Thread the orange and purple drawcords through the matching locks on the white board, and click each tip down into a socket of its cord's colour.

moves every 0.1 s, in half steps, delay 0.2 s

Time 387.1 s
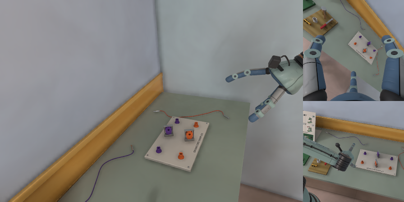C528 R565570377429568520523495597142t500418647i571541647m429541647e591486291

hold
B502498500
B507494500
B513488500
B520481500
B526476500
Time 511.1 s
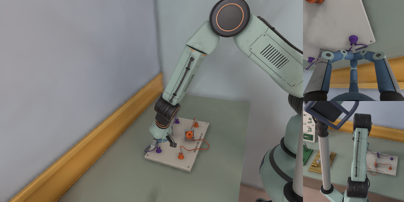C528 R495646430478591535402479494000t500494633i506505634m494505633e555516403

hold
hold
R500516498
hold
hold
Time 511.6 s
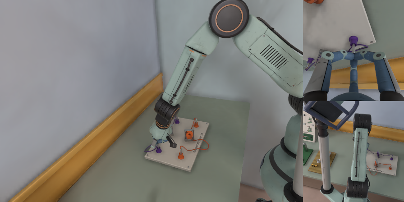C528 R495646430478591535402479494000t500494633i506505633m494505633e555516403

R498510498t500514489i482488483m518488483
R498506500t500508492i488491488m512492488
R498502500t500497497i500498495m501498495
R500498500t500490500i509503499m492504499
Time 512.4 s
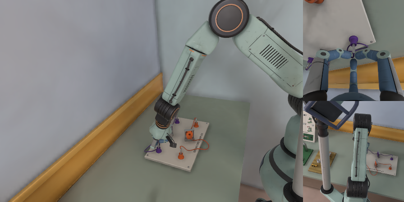C528 R495646430479591535402479494018t500483633i514508632m486508632e555515403

hold
Ri499499500
hold
R500498500t500494500i505503500m495503500
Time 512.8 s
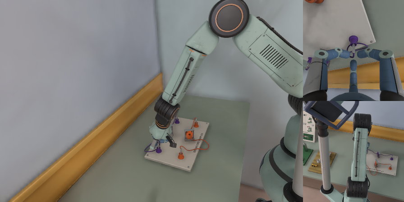C528 R495646430479591535402479494020t500482633i516509633m485509632e555515403

R500482500t500485502i515509504m485509504
R500462500t500481509i520512512m480512512
R506438499497500496500t500479514
R514420497494498493500t500486511i512507509m488507509
R525416493487494488500
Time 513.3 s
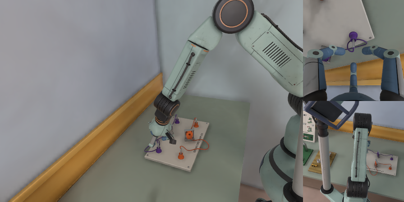C528 R495638430480592534402480494060t500463641i533519643m467519642e560511402

R535424491480492484500
R538436488476490482500
R540442488476488482500t500499499
R542444487476488482500
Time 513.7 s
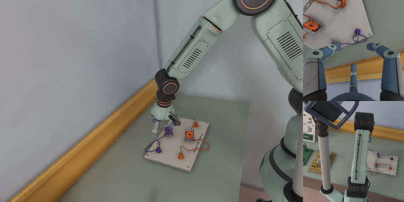C528 R502621427487597521401489490074t500456647i539523647m461523646e572501401

R540450486476490482500
R531460490479492486500
R523472493486494491500
R512486498493498495500
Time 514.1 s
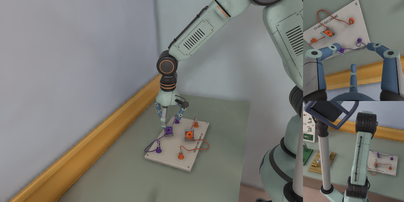C528 R511610424498600503401498483075t500455646i539523647m461523646e580497402

R504496499497500496500
hold
hold
hold
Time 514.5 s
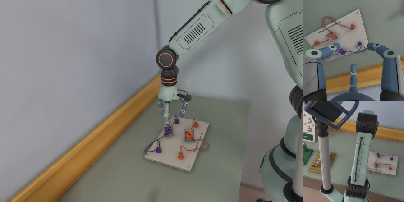C528 R512608423500600500402500482075t500455646i539523647m461523646e581497402

hold
hold
hold
hold
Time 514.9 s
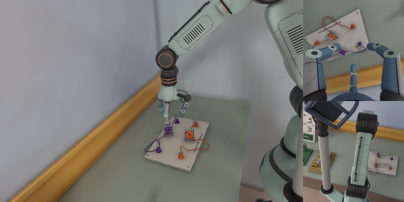C528 R513608423500600500402500482075t500455646i539523647m461523646e581497402

hold
hold
hold
hold
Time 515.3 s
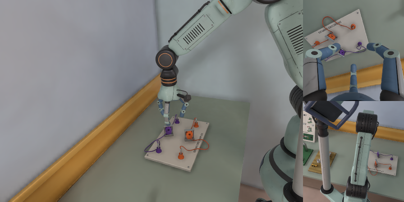C528 R513608423500600500402500482075t500455646i539523647m461523646e581497402

done
